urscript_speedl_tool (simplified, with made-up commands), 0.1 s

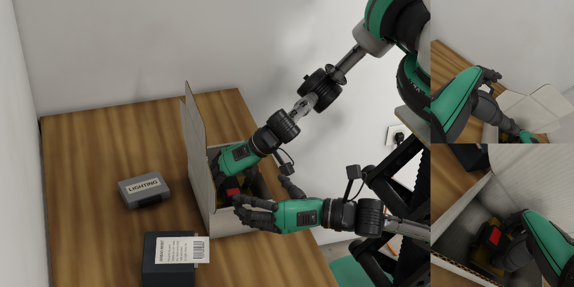R 26 1084 1228, -11 97 24, -97 -5 -25, 57, tips 15 10 124, 21 82 125, 4 82 125, -13 82 121, -28 82 110. L 82 904 1017, -60 13 79, 80 3 60, 96, tips 15 12 123, 21 -106 124, 4 -106 125, -13 -107 122, -28 -104 102. Base. Camera 1133, -1 61 79, 100 1 0

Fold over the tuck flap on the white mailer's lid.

right: speedl(in_tool([0.000, 0.000, 0.000, 0.00, 0.00, 0.00]), a=5)
right: rq_move(92)
right: set_thumb([0.000, 0.000, 0.000])
right: set_index([0.000, 0.000, 0.000])
right: set_middle([0.000, 0.000, 0.000])
right: set_ring([0.000, 0.000, 0.000])
right: set_little([0.000, 0.000, 0.000])
left: speedl(in_tool([0.000, 0.000, 0.000, 0.00, 0.00, 0.00]), a=5)
left: rq_move(0)
left: set_thumb([0.000, 0.000, 0.000])
left: set_index([0.000, 0.000, 0.000])
left: set_middle([0.000, 0.000, 0.000])
left: set_ring([0.000, 0.000, 0.000])
left: set_little([0.000, 0.000, 0.000])
set_base([0.000, 0.000, 0.00])
